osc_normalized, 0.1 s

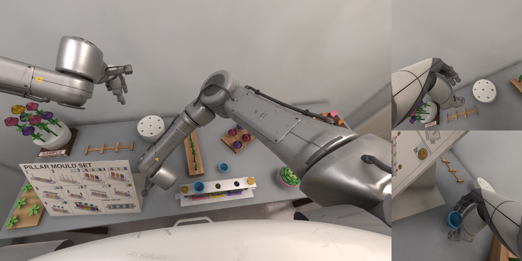R 406 150 35, 0 0 -100, 87 50 0, 58, tips 13 14 134, 26 88 136, 7 88 135, -11 43 71. L 584 212 382, 0 0 -100, -98 -17 0, 40, tips 14 -23 134, 25 -79 136, 6 -79 135, -11 -43 71. Base. Head -6 55. Camera 128 -5 784, 56 -6 -82, -11 -99 0

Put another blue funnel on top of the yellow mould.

[0.000, 0.000, 0.000, 0.000, 0.000, 0.000, -0.03, 0.004, 0.015, 0.000, 0.000, -0.016, 0.000, 0.000, -0.016, 0.000, 0.000, 0.000, 0.000, 0.000, 0.000, 0.000, 0.000, 0.000, 0.000, 0.23, 0.000, 0.000, 0.000, 0.000, 0.000, 0.000, 0.000, 0.000, 0.000, 0.000, 0.000, 0.000, 0.000, 0.000, 0.000, 0.000, 0.000]
